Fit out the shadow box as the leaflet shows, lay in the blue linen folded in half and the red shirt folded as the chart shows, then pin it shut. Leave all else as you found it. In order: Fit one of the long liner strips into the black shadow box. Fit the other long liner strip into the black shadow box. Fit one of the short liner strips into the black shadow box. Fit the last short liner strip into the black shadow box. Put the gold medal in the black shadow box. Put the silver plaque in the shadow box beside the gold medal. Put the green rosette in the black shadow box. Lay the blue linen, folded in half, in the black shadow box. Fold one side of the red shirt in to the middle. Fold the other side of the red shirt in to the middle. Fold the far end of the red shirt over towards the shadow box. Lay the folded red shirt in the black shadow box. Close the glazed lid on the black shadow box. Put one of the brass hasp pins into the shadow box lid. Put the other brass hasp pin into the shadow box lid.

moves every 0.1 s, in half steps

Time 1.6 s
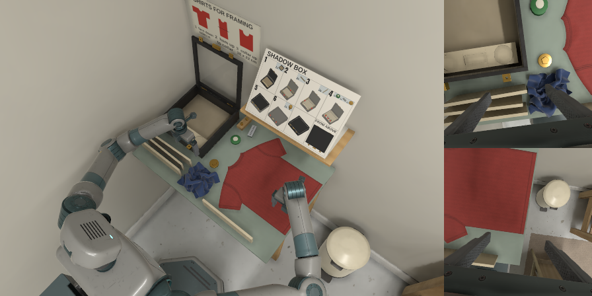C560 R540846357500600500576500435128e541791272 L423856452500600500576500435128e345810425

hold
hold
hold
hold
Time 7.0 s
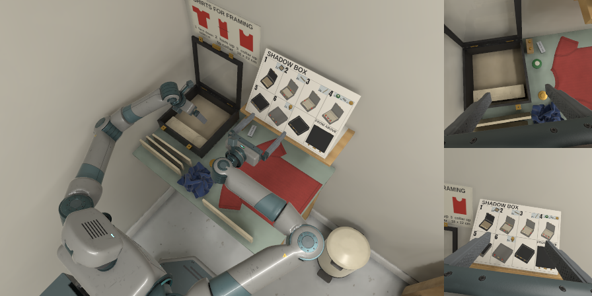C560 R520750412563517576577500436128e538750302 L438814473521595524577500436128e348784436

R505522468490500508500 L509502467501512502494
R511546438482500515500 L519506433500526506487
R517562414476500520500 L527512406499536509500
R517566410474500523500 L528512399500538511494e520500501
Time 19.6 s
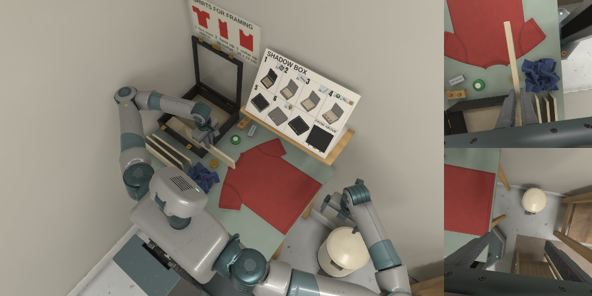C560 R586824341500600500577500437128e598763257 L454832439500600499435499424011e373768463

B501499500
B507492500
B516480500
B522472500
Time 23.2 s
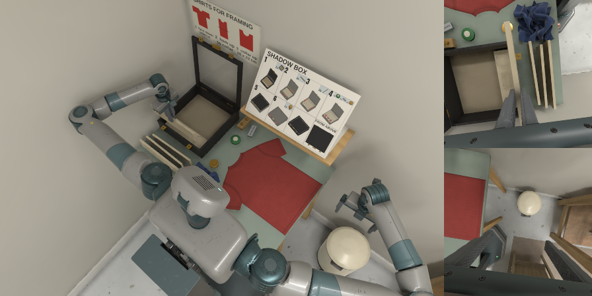C560 R601824341500600500577500437128e613763257 L405830480501600499435500424011e337755432

L441494535
L470496516
hold
hold
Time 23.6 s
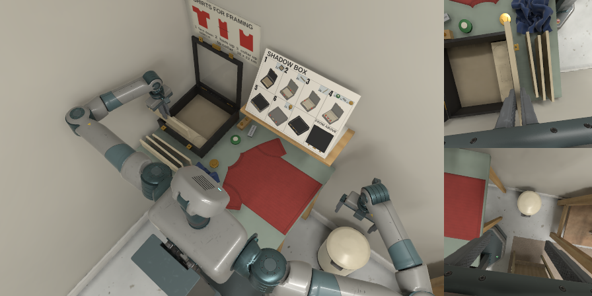C560 R601824341500600500577500437128e613763257 L399830484500600500435500424011e334754429

hold
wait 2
L502496495
hold
hold
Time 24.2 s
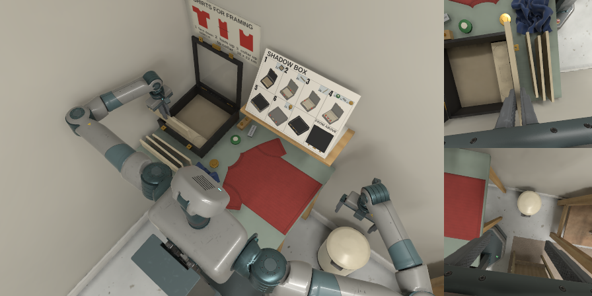C560 R601824341500600500577500437128e613763257 L399830484500600500435500424011e334754429

hold
hold
L507516497
L516534496
L523550498
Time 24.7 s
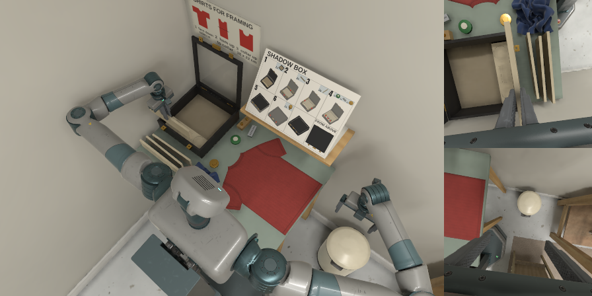C560 R601824341500600500577500437128e613763257 L401832484500600500435500424011e335755430

L525552497
L525552497
L524550495
L523550498
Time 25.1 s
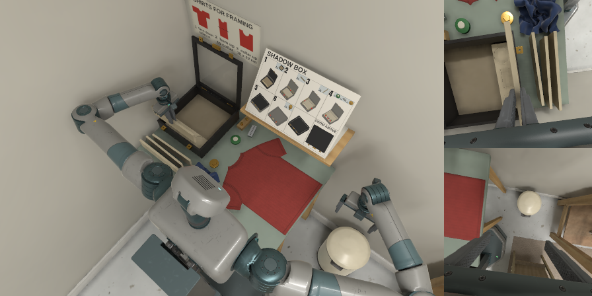C560 R601824341500600500577500437128e613763257 L405842484500600500435500424011e338757433

L520552497
L514554497
L507552497
L501536497
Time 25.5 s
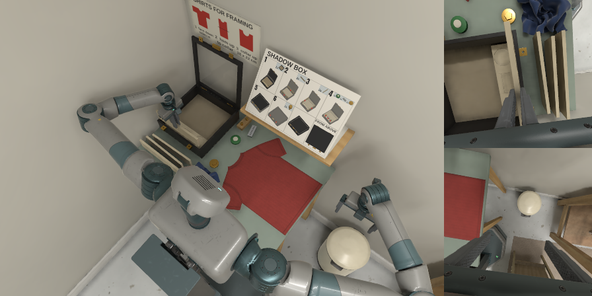C560 R601824341500600500577500437128e613763257 L408852483500600499435500424011e341759436

L499516498
hold
hold
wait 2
L499500498
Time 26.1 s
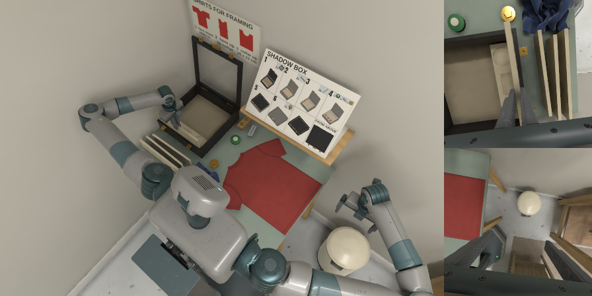C560 R601824341500600500577500437128e613763257 L408854483500600500435500424011e342760437

L499502498
L499504498
L501504497
L501504497
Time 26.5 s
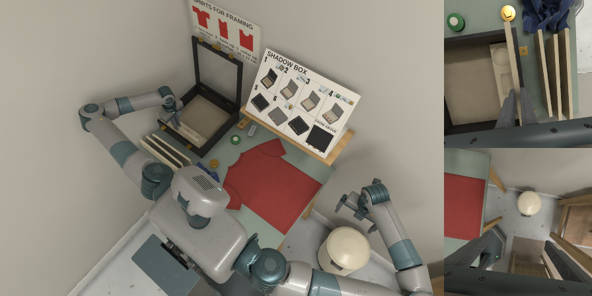C560 R601824341500600500577500437128e613763257 L408855483500600500435500424011e342760437

L499504498
L499504498
L499504498
hold
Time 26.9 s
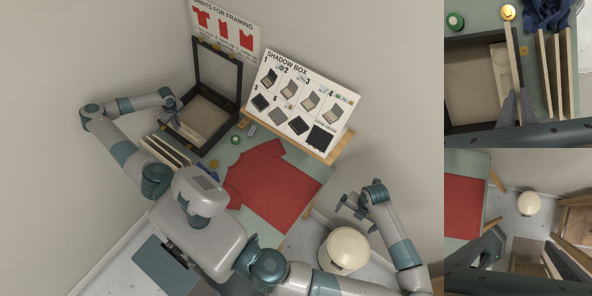C560 R601824341500600500577500437128e613763257 L408856483500600500435500424011e342761437

hold
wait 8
L499498498
L499502498
L499506498
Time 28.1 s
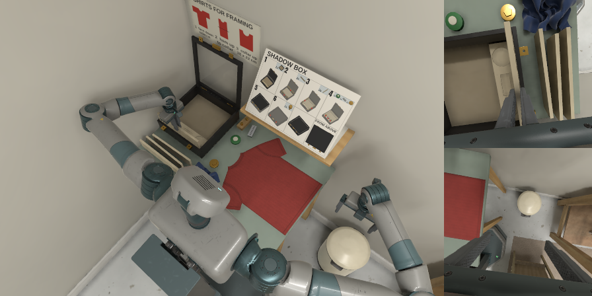C560 R601824341500600500577500437128e613763257 L408857483500600500435500424011e342761437

L499508498
L499508496
L499508496
L499508496
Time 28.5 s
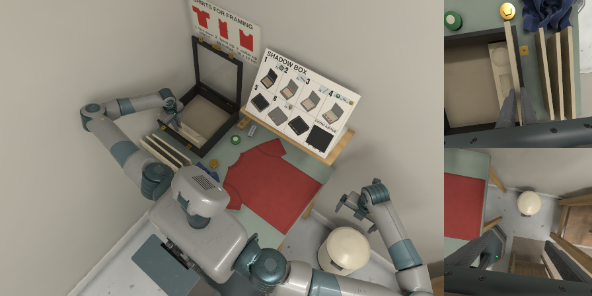C560 R601824341500600500577500437128e613763257 L408859483500600500435500424011e342761438

L497508497
L497508499
L497508499
L499508496
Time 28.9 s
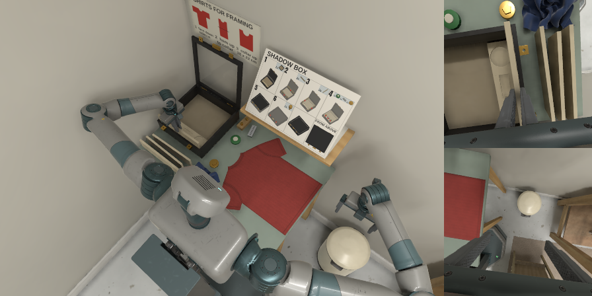C560 R601824341500600500577500437128e613763257 L408861483500600500435500424011e343762438

L499508496
L499508496
L499496498
hold
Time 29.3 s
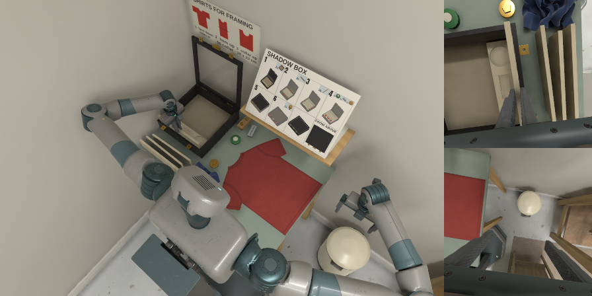C560 R601824341500600500577500437128e613763257 L408862483500600500435500424011e343762438

L499492496
hold
hold
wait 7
L499500496
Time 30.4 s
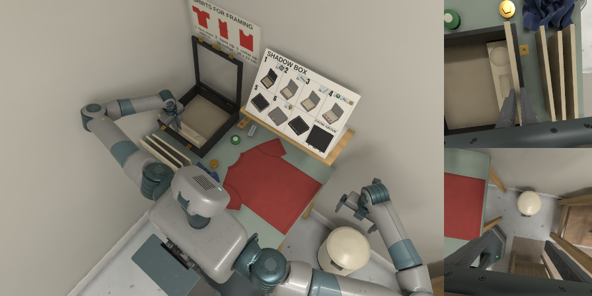C560 R601824341500600500577500437128e613763257 L408861483501600500435500424011e343762438

L499504498
L499506498
L499508498
L499508498
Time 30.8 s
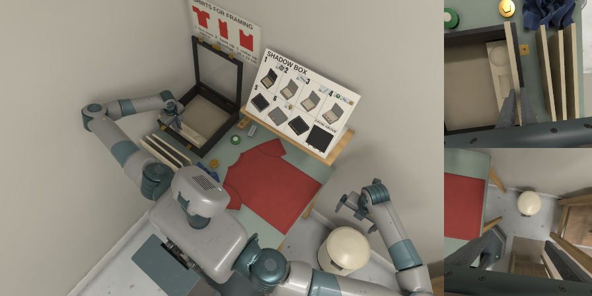C560 R601824341500600500577500437128e613763257 L408863483500600500435500424011e343762438

L499510498
L499510498
L499510498
L499508498
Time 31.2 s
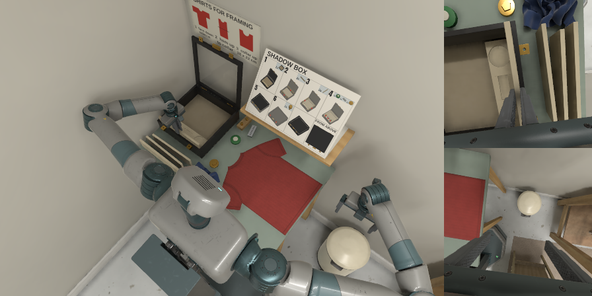C560 R601824341500600500577500437128e613763257 L408865483500600500435500424011e344763439

L499508498
L499508498
L499508498
L499506498
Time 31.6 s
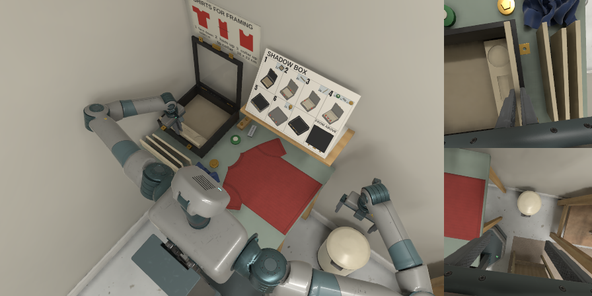C560 R601824341500600500577500437128e613763257 L408867483500600500435500424011e344763439

hold
L499500498
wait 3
L499500498
L499502498
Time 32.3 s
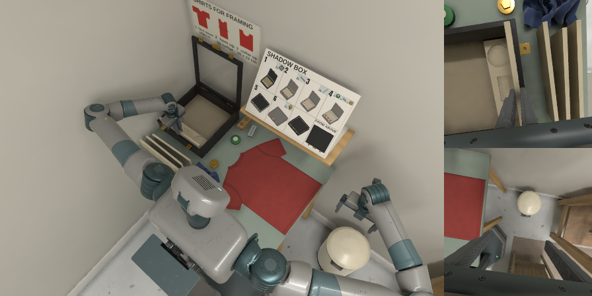C560 R601824341500600500577500437128e613763257 L408867483500600500435500424011e344764439

L499506498
L499506498
L499506498
hold
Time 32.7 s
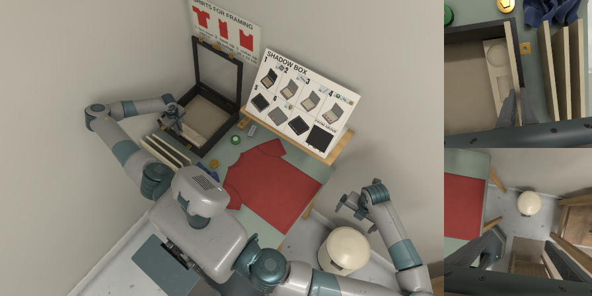C560 R601824341500600500577500437128e613763257 L408869483500600500435500424011e345764440

hold
hold
L499498498500500500510
L499498498500500500508
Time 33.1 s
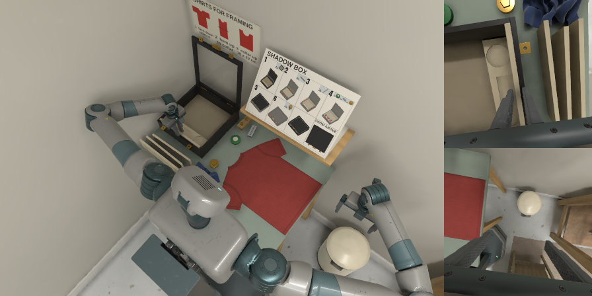C560 R601824341500600500577500437128e613763257 L408869483500600500435500424021e345764440

hold
hold
hold
hold
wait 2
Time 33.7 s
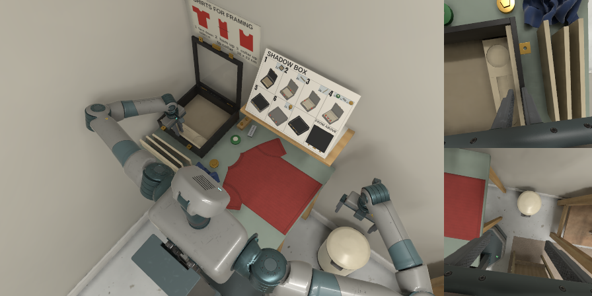C560 R601824341500600500577500437128e613763257 L408869483500600500435500424019e345764440

hold
L502498499
L511498511
L519496521
L518496519
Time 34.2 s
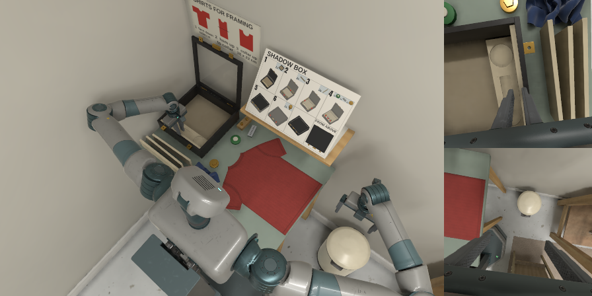C560 R601824341500600500577500437128e613763257 L410869486500600500435500424019e346765441

hold
hold
L499498498
hold
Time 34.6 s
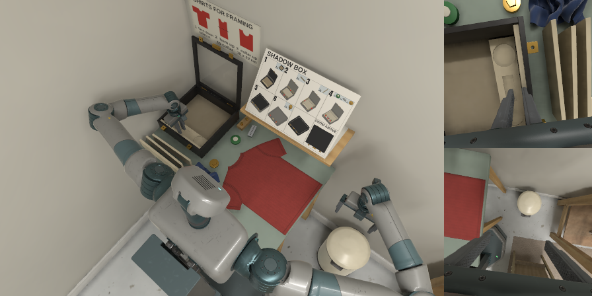C560 R601824341500600500577500437128e613763257 L411869487500600500435500424019e347766442

hold
L499502498
hold
L499504498
L499504498
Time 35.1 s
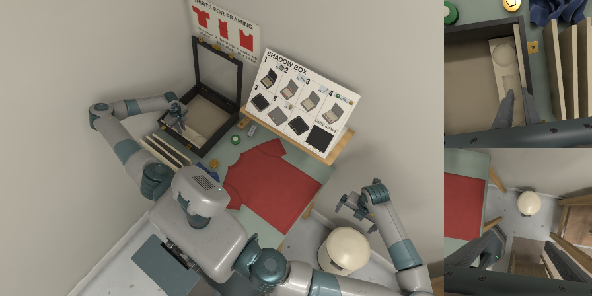C560 R601824341500600500577500437128e613763257 L411869487500600500435500424019e348766442

L497506499
L497504499
L499504498
L499504498
